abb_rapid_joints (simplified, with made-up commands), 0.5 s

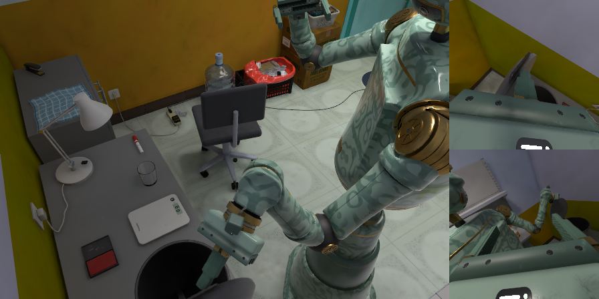R joints 50 16 -6 117 -96 104 -40, 316 -69 1554, -28 96 -7, 95 26 -18, 110. L joints 26 14 25 122 15 -127 -115, 391 562 1333, 32 75 -58, 92 -38 2, 0. Torso joints 595. Camera 280 794 1941, 20 -67 -72, -96 -27 -1
T_ROB_R: MoveAbsJ [50.2,15.8,-6.0,117.2,-96.4,104.0,-40.1], v10, fine, tool0;
T_ROB_R: g_MoveTo 110.0;
T_ROB_L: MoveAbsJ [26.1,14.3,25.2,121.7,15.3,-127.4,-114.6], v10, fine, tool0;
T_ROB_L: g_MoveTo 0.0;
Set_torso [594.6];

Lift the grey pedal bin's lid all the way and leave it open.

T_ROB_R: MoveAbsJ [50.2,15.8,-6.0,117.3,-96.5,104.0,-39.9], v10, fine, tool0;
T_ROB_L: MoveAbsJ [32.1,6.0,12.8,118.2,5.0,-132.0,-107.3], v200, fine, tool0;
T_ROB_L: g_MoveTo 80.0;
